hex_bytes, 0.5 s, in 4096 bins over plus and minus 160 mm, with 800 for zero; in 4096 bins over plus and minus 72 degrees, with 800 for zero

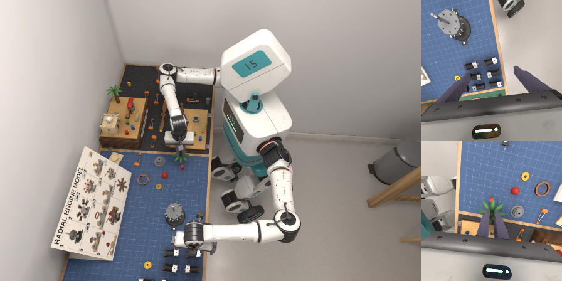R -98 1195 659, -1 100 -1, -100 -1 0, 12. L -17 1146 202, 0 100 0, 99 0 -11, 128. Base. Camera 1314, 4 85 53, 100 -4 0

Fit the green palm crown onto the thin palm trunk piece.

24883D6EA7FE80381DF0D800800800800800800000800800800
